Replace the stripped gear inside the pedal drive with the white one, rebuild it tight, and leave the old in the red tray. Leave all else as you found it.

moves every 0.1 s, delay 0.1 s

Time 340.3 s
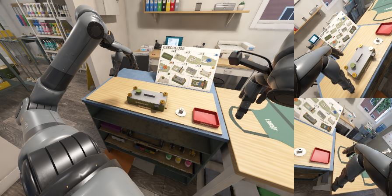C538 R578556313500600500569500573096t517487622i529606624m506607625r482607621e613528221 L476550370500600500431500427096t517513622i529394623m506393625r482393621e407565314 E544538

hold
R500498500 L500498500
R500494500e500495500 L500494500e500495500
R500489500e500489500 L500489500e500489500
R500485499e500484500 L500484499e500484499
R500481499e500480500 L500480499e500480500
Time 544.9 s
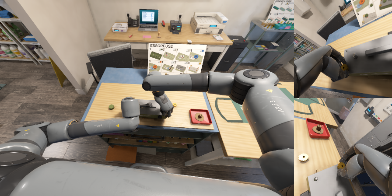C553 R529640329500600501557500418020t517527624i525563625m506563625r487540566e579558304 L477639334499600501540501408020t517472624i525436625m506436625r487460567e402595279 E506553

R499500500500512500500t501508499i500495499m500498499 L500500499500512500500t500493499i500504499m500502499r500500499
R500500501500523500500t501514497i499492498m500495497r500500497 L501500499500523500500t501485497i500506498m500504498r500500497
R500500501500535500500t502518495i499490497m500493496e512503495 L500501499500536500500t502483495i499508497m500506497e470467494
R500500500500545500500r500500497 L500501498499545500500r500500497
R500500500500548501500i499489497m500492497r500500497e525502489 L500500499499548500500t502484495i499510497m500508497r500500497
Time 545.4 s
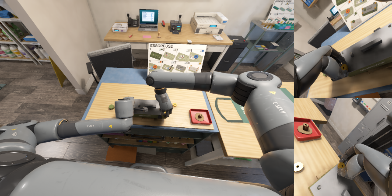C553 R529640329501600501526500403017t516528623i525563625m506562624r487540564e582559303 L477639334498600501506501400017t517471624i525437625m506438624r487460564e394587278 E506553

R500500500500548501500r500500497 L500500499500549499500t501485496i499511497m500509497r500500497
R500500500500548501500 L499500499500548499500r500500497
R500500499500547501500i499489496r500500497e533497480 L499500498499547499500
R500500499500542501500 L499500499499542499500r500500497
R500500499500537500500 L499500499499537499500
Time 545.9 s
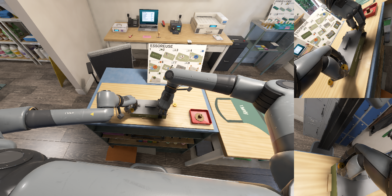C553 R528640329501600500439500421017t517528623i525562625m506561624r487540560e598559294 L477639334498600501424499435017t517470623i525437625m506437625r487460560e384563278 E506553

R500499499501534500500i499490497r500501498e524491481 L499500500499534500500
R500500499501533500500 L499501500500533501500t503484495r500499498
R501500499500534500500 L498500500500535501500
R501500499500538500500t502517496r500501499 L498500500499538500500
R501501500501540500500 L499500499499540500500r500498499
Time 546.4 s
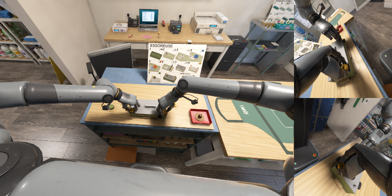C553 R528640329501600499403501478017t516528623i525562625m506562625r487541558e611555284 L477638334499600502400499497016t517470623i525436625m506438625r487459557e389551289 E506553

R501501499501537500500 L499500499499538500500
R500500499501534500500e513510480 L500500499499536501500
R500501499501533500500 L500500499499535501500
R500501498501534500500 L499500499500535501500
R499501498501540500500 L499500500500539501500
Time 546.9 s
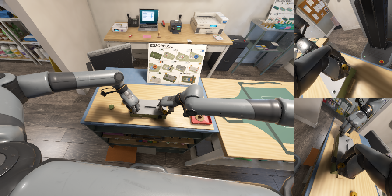C553 R528640329500600499411501545017t516529624i525562625m506562625r487542557e618556273 L478638334500600501423500564017t517470623i525437625m506438625r486457556e399557299 E506553

R499501498501546500500 L499500500500545501500e532505523
R500501499501549500500 L499500500500548500500
R499501499501549499500 L499500501500549500500
R499500499501549499500 L499500501500549501500e531501516
R499500499500549499500 L500500501501548501500
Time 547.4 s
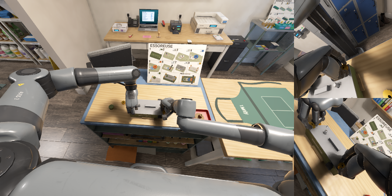C553 R527640329499600499476501597017t516529624i525562625m506562625r487542557e615579265 L477638334501600500498500600017t517471623i525437625m506438625r486457556e414561310 E506553

R499500499500543499500 L500500500501542501500
R499500500500534498500t504516495i499489496r500501499e471520515 L499500500500533500500
R499500500500520498500 L499500500500520500500
R499500499500507498500
R499500499500502499500
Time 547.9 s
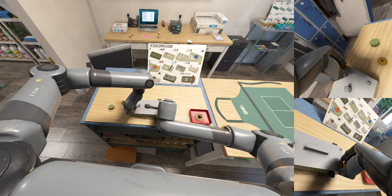C553 R528640329499600500543501590017t516528624i525562625m506562625r486543556e601594271 L478639334500600500562500578017t518471623i525437625m506438625r486457556e424560314 E506553

hold
Rt502512497i499492498m500495498 Lt501486496i499508497m500506497
R499500500500499500500t501505499i500497499m500498499 Lt500494499i500503499m500503499
Rt500499500i500501500m500501500 Lt500501500i500499500m500499500
R499500500500499500500t500499500i500501500m500501500 Li500499500m500499500
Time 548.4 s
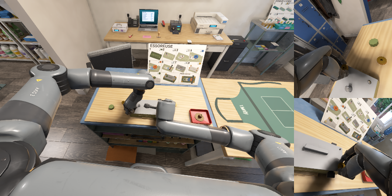C553 R527640329499600500545500590017t517528624i525563625m506562625r486543556e600594271 L478639334500600500563500578017t517471624i525437625m506438624r486457556e424560314 E506553

R499500500500498500500t500498500i500501500m500502500 L499500500500498500500t500501500i500498500m500498500
R499500500500490500500t500498500i500502500m500502500 L499500500500489500500t500502500i500498500m500498500
R499500500500478499500t500496500i500505500m500505500r500500501e519483497 L500500500500477500500t500504500i500495500m500495500e493499498
R500500499500465500500t500494500i501508500m500508500r500499505 L500500500500465500500t500507500i501493500m500492500r500501505
R501500497499455500500t500496500 L500499501500455500500t500505500
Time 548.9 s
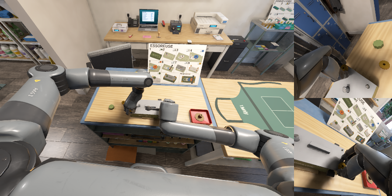C553 R527640329500600500528500596024t517525624i525566625m506566625r486543556e605591270 L478638334500600500548500588024t517475624i525434625m506435625r486457556e422560314 E506553

R502499497500450500500t500498500i500503500m500504500r500499505e532458488 L500500500500450499500t500502500i500497500m500496500r500501505e473499487
R501499499500449501500r500499505 L499500499500449499500t500499500r500501505
R501500500499449501500m500499500r500499505 L499500499500449499500r500501505
R501500500499450501500r500499504e508452513 L499500499500450499500r500501504e466494478
R501498501500457501500 L499500499500457499500r500501503
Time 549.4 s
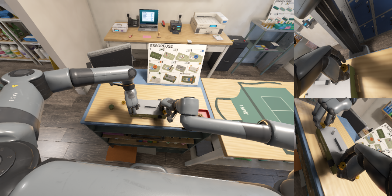C553 R528640328501600499440501580034t517522624i526572625m506572625r487541564e619569267 L477639334500600501459499591033t517478624i526428625m506428625r487459564e408560306 E506553

R501498502500465501500 L500500499500465499500
R501499501499469501500r500500501 L501500498500468499500
R502500502499470500500 L501499499500469500500
R501500501500469500500 L501499499500469500500e483487484
R500499500500465500500 L500501499501466500500
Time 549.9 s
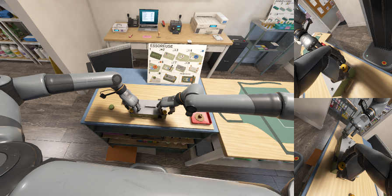C553 R529640329500600500403500524033t517522624i526572625m506571625r487540567e616549278 L477639334499600500410499543033t517478624i526428625m506428625r487460567e395556296 E506553

R499498500499460500500 L499501499501462500500
R499498500499461500500 L500500499501462499500
R498499499499465500500e480511519 L502499498501466499500
R499500500499466499500 L502499497500467499500e488519478
R499500501499465499500 L502500498500466499500
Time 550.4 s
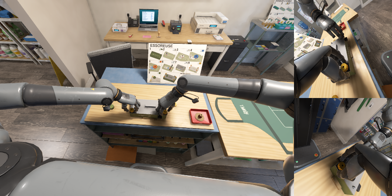C553 R529640329500600501410500457033t517522624i526572625m506571625r487541567e607554287 L477639334498600501403498476033t517478624i526428625m506428625r487460567e387551286 E506553

R500500500499462500500 L500501499501462500500
R500500501499457499500e469504521 L501500499502457500500
R500500501500452499500 L501500500502453500500
R499500501500450499500e463501520 L501500501501450500500
R499500501500449499500 L501500501501448501500
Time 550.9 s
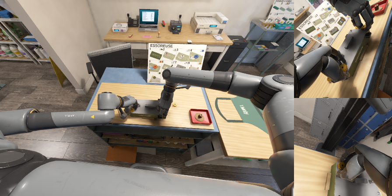C553 R529640330500600500466500406033t517522624i526572625m506571625r487541567e592558298 L477639334499600500447500415033t517478624i526428625m506428625r487460567e385570276 E506553

R499500501500449499500 L501499501501448501500e533549509
R500500500500454499500 L501499501501454501500
R500499499500462499500e485494506 L501499501501463502500
R500499499500476499500 L501500500500476502500
R500500499500490499500 L500500500500490501500
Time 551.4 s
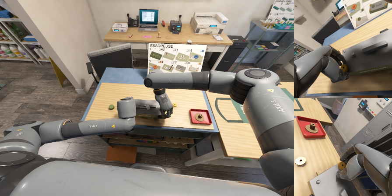C553 R528640330499600500551500414033t517522624i526572625m506571625r487541567e579557304 L477639334500600501533501406033t517478624i526428625m506428625r487460567e400593279 E506553

hold
hold
Rt500501500i500497500m500499500 Lt500499500i500501500m500501500
R501500499t500505500i499492500m500494500 L500500500t500494500i499506500m500505500
R501500498500501500500
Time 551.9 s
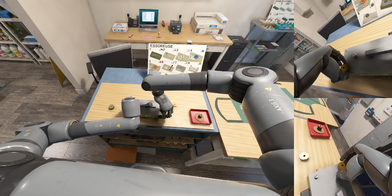C553 R528640330500600500559500419033t517522624i526571625m506571625r487541567e578556305 L477639334499600501541501409033t517478624i526428625m506428625r487460567e403596279 E506553

Rt500505500i499492499m500494500 Lt500495500i499506500m500505500
R500500500500501500500t500505500i499492499m500494500 L499500500500501500500t500495500i499506500m500505500
R500500500i500497500m500494500 Lt500495500i499506500m500505500
R500500500500501500500t500499500m500494500 L500500500500501500500t499500500i500502500m500505500
Rt501504499i500496499m500498499 Lm500506499
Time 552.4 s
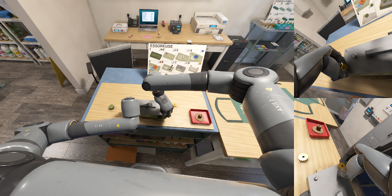C553 R529640329500600500557500418019t516527624i525563626m506563625r487541567e578556304 L477639334499600501540501408019t517472624i525436625m506436625r487460567e402595279 E506553

R499500500500503500500t501510498i499493498m500497498r500500498 L500501500500503500500t500492498i500506498m500503499r500500499
R499500500501512500500t502516496i499491497m500495497r500500497 L500501500499512500500t501486496i499509497m500504497r500500497
R500500500501523500500i499491497m500494497 L500500499499524500500t501484496m500504498e479479497
R500500500500536500500t502515496i499490497m500493497r500500497 L500500498500536500500r500500497
R500500500500545500500t502511497i499492498m500495498r500500497e520501492 L499500498500545500500t502485496i499509498m500506498r500500497
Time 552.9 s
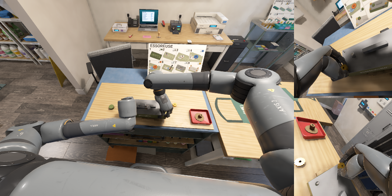C553 R529640329500600501540500409017t516528624i525562625m506562625r487541564e580557304 L477639334499600500521500402017t517471624i525437625m506437624r487460564e398591278 E506553

R500500500500548501500 L499500498500549500500t502483495i499510497m500507497r500500497
R500500500500549501500t502513497i499491497r500500497 L499501499500549499500i499511497r500500497e477452497
R501500500500549501500t502514496i499490496m500494497 L499501499499549499500r500500497
R501500500500548501500t502516495i499489496m500493497r500500497e534496479 L499501499499549500500
R500500500500543500500r500501497 L499500499500543499500m500508497r500499497
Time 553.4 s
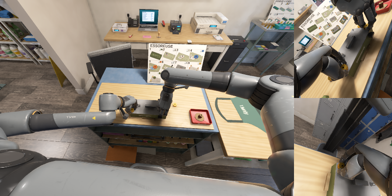C553 R529640329501600500453500412017t516528624i525562625m506562625r487541560e595558297 L477639334498600501436499423017t517470624i525437625m506437624r487460560e384567277 E506553

R500500500500538500500i499490497 L499500500499537499500
R500499499501535501500e524491481 L498501500499534500500
R500499499501534501500r500501499 L498501500500534500500r500499499e512486520
R501500499500534500500 L498500500500535501500
R501501500500535500500 L499500500499536501500
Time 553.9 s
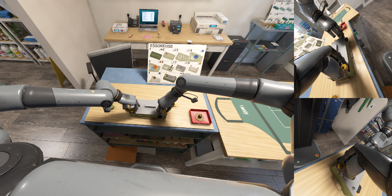C553 R528640329500600499406500467017t516528623i525562625m506562625r487542557e608554286 L477639334499600502401499486017t517470624i525437625m506437624r487459557e387551287 E506553

R501500500501536500500 L499500500499537500500
R501500499501534500500 L499500500499535500500
R500500499501531500500 L500500500499531501500
R500500499500531500500 L500500500500531501500
R500500498501532500500 L500500500500533501500t503485496r500499500e521507519
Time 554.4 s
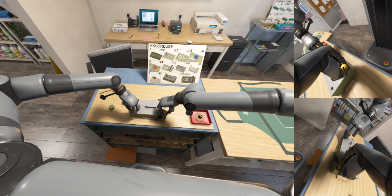C553 R528641329500600499405501531017t516529623i525562625m506562625r486542557e616549278 L478639334500600501413500550017t517470624i525437625m506437625r487458557e396556297 E506553

R499501498501537500500 L500500500500538501500t503488497i499509498m500506498
R499500498501544500500 L499500500500544500500
R499500498501548500500 L499500500500547500500i499509497e533504522
R499500499501550499500 L499500500500549501500t501485496i499510497
R499500499501550499500 L500500501501549501500t501484495m500507497
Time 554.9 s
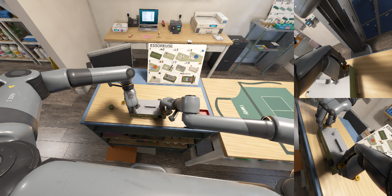C553 R528640328499600498453501588017t516529623i525562625m506562625r486542557e618569267 L477638334501600500473500596017t518471624i525437626m506437625r486457557e410559307 E506553

R499500499501550499500 L500500501501549501500t502483495i499510497e527500513
R499500499501545499500 L500500500500544501500
R499500499500537499500 L500500500500536500500
R499499499500524499500 L499500500500524500500t502485496i499509497m500506498
R499499499500511499500 L499500499500511500500t501487496m500505498
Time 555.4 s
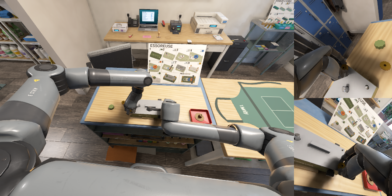C553 R527640329498600500536501593017t516529623i525562625m506562625r486542557e604590271 L478639334500600500555500584017t517470624i525437625m506438624r486457557e423560314 E506553

hold
Rt503513497i499490497m500494497 Lt502485496
R499500499500499499500t503510498i499491497m500495498 Lt502487497i499507498m500504498
hold
R499499499t502509498i499493498m500496499 Lt501490498i500506499m500503499
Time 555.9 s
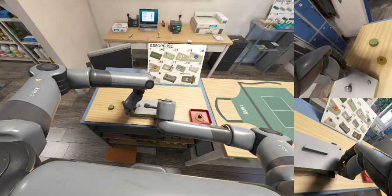C553 R528640329499600500545501589017t516528623i525562625m506562624r486542557e601592272 L478639334500600500563500578017t517471624i525438625m506438624r486457557e424560314 E506553

Rt500503499i500498499m500499499 Lt500496499i500502499m500501499
Rt499500500i500501500m500501500 L499500500500499500500t500501500i500499500m500499500
R499500500500499500500t500499500i500501500m500501500 Lt500501500m500499500
R499500500500497500500t500498500i500501500m500502500 L499500500500497500500t500502500i500498500m500498500
R499500499500487500500t500497500i500502500m500502500e511488499 L500500500500487500500t500502500i500497500m500497500e497498499
R499500499500475500500t500494500i501507500m500507500r500499502 L500500500500475500500t500505500i501493500m500494500r500501501
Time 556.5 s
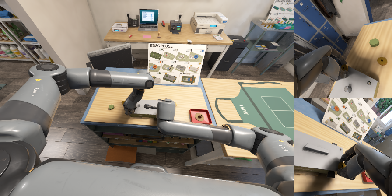C553 R527640329499600500543501590021t516527623i525564625m506564625r486542557e602592272 L477639334500600500561500579021t517474624i525436625m506436624r486457557e423560314 E506553

R500500499500463500500i501509499m500508499r500499505 L500500501500463500500t500506499i501493499m500493500r500501505
R501499498500453500500t501497500i501506499r500498506e533463487 L500500500500454500500t500503499r500503507
R501499498500449500500t501500500m500503500r500499506 L499499500500449500500r500502507e471498486
R501500498499449501500m500500501r500499505 L499499500500449500500i500499500r500501505
R502500499499449501500i500499500 L499500499500450499500r500500503
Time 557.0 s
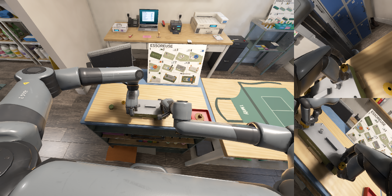C553 R527640328501600500471501596034t517522623i526572624m506573624r487540563e616575268 L477639334500600500492500600033t517479623i526429624m506429624r487460563e414560310 E506553

R502499501499451501500m500499500r500500502e505451515 L498500499500451499500e466492477
R501498502500459501500r500500501 L499500499500458499500r500500501
R501498502500467501500r500500501 L500500499500467499500
R501500501499470500500 L501500498500471500500
R501499502499472500500 L501499498501471500500
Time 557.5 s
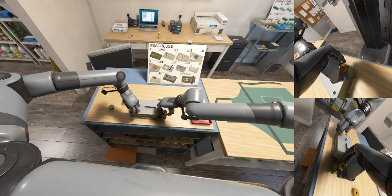C553 R528640328500600499410500543033t517522623i526571624m506572625r487540566e618552275 L477639334500600500421500561034t517478623i526428624m506428624r487460566e399557299 E506553

R500499501500472500500 L501500499501471499500
R500499500500467500500 L500501499501468499500e485487484
R500499500499462500500 L499501499500463500500
R499499499498463500500 L500499500500463500500
R499499499499466500500 L501499499501467499500
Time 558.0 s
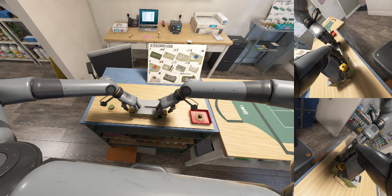C553 R529640329500600501401500484033t517522623i526571624m506572625r487540567e611549285 L477639334498600501400498503034t517478623i526428624m506428624r487460566e390551290 E506553

R499500500499467500500 L502500498501469499500e488517479
R499500500499466499500 L502500497501467500500
R500500501500462499500e472507521 L501501498501462500500
R500500501500457499500 L501500500501457500500
R500500501500453499500e465503522 L501500500501453500500
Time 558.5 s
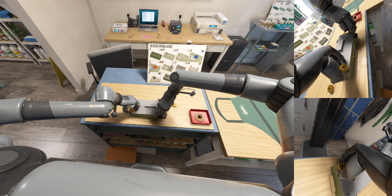C553 R529641329500600500433500426033t517522623i526571624m506572625r487540567e600556294 L477640334498600500420499440034t517478623i526428624m506428624r487460566e384560279 E506553

R500500502500450499500 L501500501502450500500
R500499502500449498500 L501499501502449501500
R499499501500449498500e468497513 L501499501501448501500e532549508
R499500500500453499500 L501499501501452501500
R500500499500461499500 L501499501501461501500
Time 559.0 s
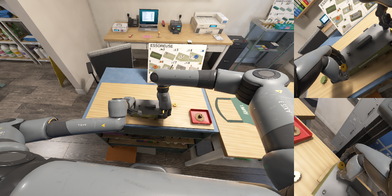C553 R528640330500600500521500402033t517522623i526571624m506572625r487540567e582556303 L477639334500600500502500400034t517478623i526428624m506428624r487460566e393585277 E506553

R501500499501474499500 L500500501500474502500
R501500499501489499500 L500500500500489502500
Le503500504
hold
hold
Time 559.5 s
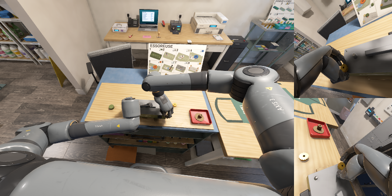C553 R528640329500600500558500419033t517522623i526571624m506572625r487540567e578556305 L477639334499600501541501409034t517478623i526428624m506428624r487460566e403596279 E506553

Rt500505500i500496500m500495500 L500501501t500496500i500504500m500505500
hold
R501499500499501500500m500495500 Li500504500
Rt500504500i500496500m500495500 L500500500500501500500t500497500i500504500m500505500
R500500500500501500500t500503500i500496500m500495500 Lt500497500i500504500m500505500
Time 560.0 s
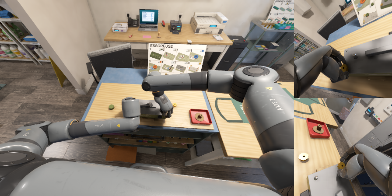C553 R529640329500600500558500418024t517527623i525568624m506567625r487540567e578556305 L477639334498600501541501409026t517475623i525432624m506433624r487460566e403595280 E506553

Rt500501500m500495500 Li500504500
R500500499t500498500i500496500m500497500 L500500500500501500500t500502500i500504500m500505500
R500500499500502500500t500503499i500499500m500498499 L500500500500503500500i500504500m500501500
R500500500500511500500t501510498i500498499m500497498r500500498e503499499 L500500499499511500500i500504500
R500500501500522500500t501516496i500496498m500495497r500500497 L500500499499522500500t500497500i500501500m500502499
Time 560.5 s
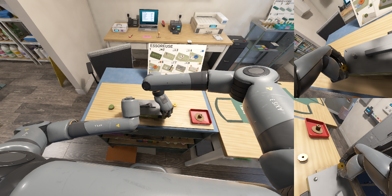C553 R529640329500600500556500417020t517526624i525564625m506562625r487540567e578556305 L477639335498600501538501408021t517475623i525437625m506438625r487460566e402595280 E506553

R500500500500533500500 L500500498500533499500t501491499i500503499m500504499r500500499
R500500499500542500500i500494499m500493498r500500497e518502493 L500500498500541499500t501486497i500506498m500507497r500500497e468462491
R500500499500545500500r500500497 L500500498500545500500t501485496i499508497m500508497
R500500499500545501500t502514496i499493498m500492497 L500500498500546500500t501485496i499510497m500509497r500500497
R501500499500545501500r500500497e530498485 L500500498499547499500r500500497
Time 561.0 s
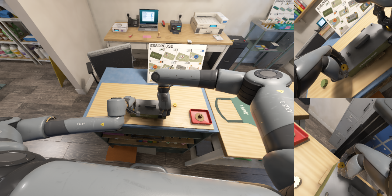C553 R529640329501600500494500400017t517530623i525564624m506563625r487540562e586557301 L477639334498600501475500403018t517472623i525437625m506439624r487460564e388578276 E506553

R500500499500545500500 L500500498499546499500t501487497
R500500499500542500500r500500497 L499500498499543499500r500500497
R500500498500539501500e529493480 L499500498499539499500
R500500498500537501500 L499500498499536500500r500500497
R500500498500535500500r500501499 L498500499500535500500
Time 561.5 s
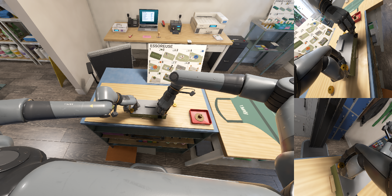C553 R528640329500600499422500437017t517529623i525564624m506562624r487540558e602555292 L477640334498600501411499454017t517472623i525437625m506439625r487460560e385557281 E506553

R500500498501534500500e519487483 L498500499500535500500
R500500498501535500500 L498500499499536500500r500499499
R500500499500533500500t502515496r500501499 L498500499499534500500
R500500499500530500500 L499499499499531500500
R500501499501528500500 L498500499499529501500r500499499
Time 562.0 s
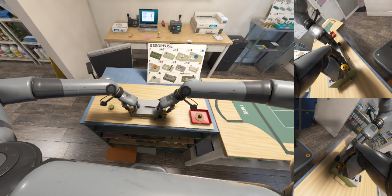C553 R528640329500600499400500499017t517530623i525564624m506562624r487541557e612547283 L477639334500600502402500519017t517471623i525436625m506439625r487459558e391552292 E506553

R499500499501527500500 L498500499499528501500
R499500498500526500500e514523481 L498500499499527501500e508506508
R498501498500530500500 L498500499500530501500e519506517
R499501499501535499500 L498500500500536501500
R499500499501540500500 L498500500500540501500
